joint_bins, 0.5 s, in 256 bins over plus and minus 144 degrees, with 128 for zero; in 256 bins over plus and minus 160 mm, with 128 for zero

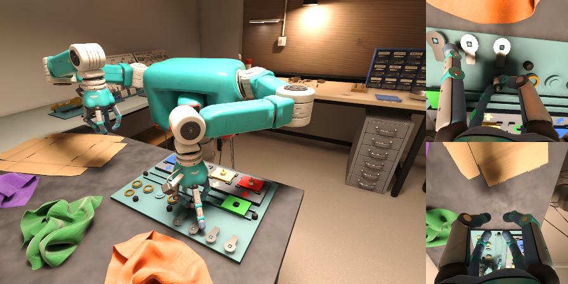R joints 98 47 -62 100 102 -102 -49, 446 -123 952, 1 -1 -100, -58 82 -1, 33, tips 0 -23 123, 23 0 123, 0 23 123, -23 0 123. L joints 85 52 -70 84 -89 90 1, 546 223 833, 1 -1 -100, 66 -75 1, 13, tips 0 13 123, 83 0 119, 0 -14 123, -86 0 117. Torso joints 305. Base. Camera 919 432 1221, -83 -33 -46, -36 93 -3

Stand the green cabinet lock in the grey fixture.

128 128 128 128 128 128 128 66 128 128 128 128 128 128 128 128 128 128 128 128 130 129 129 129 130 131 129 1 128 128 128 128 128 128 128 128 128 131 128 130 128 128 128 128
